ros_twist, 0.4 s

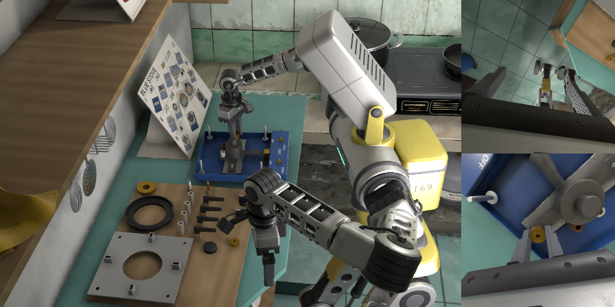R 317 -582 65, -6 5 -100, 67 74 0, 25. L 340 250 321, 0 0 -100, 0 -100 0, 110. Base. Camera 467 1188 1338, -6 -79 -61, -99 11 -5

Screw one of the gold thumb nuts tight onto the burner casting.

right_twist: {linear: {x: -0.002, y: -0.001, z: -0.015}, angular: {x: 0.00, y: 0.00, z: 0.00}}
right_gripper: {position: 0.020}
left_twist: {linear: {x: 0.000, y: 0.000, z: 0.000}, angular: {x: 0.00, y: 0.00, z: 0.00}}
left_gripper: {position: 0.110}
cmd_vel: {linear: {x: 0.000, y: 0.000}, angular: {z: 0.000}}
